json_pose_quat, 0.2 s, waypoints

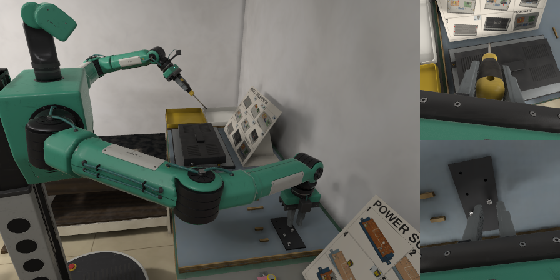R 732 -421 57, 1 0 -100, 98 -18 0, 21. L 588 359 300, 62 -35 -70, -51 -86 -1, 33. Base. Camera 231 -962 684, 31 84 -45, 94 -34 3
{"right": {"position": [0.732, -0.421, 0.057], "rotation": [0.001, 0.767, 0.642, 0.003], "gripper": 0.021}, "left": {"position": [0.588, 0.359, 0.300], "rotation": [0.095, 0.889, -0.245, 0.374], "gripper": 0.033}, "base": [0.000, 0.000, 0.000]}

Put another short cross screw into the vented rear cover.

{"right": {"position": [0.732, -0.420, 0.042], "rotation": [0.005, 0.767, 0.642, 0.001]}, "left": {"position": [0.588, 0.359, 0.301], "rotation": [0.096, 0.889, -0.244, 0.374], "gripper": 0.000}, "base": [0.000, 0.000, 0.001]}
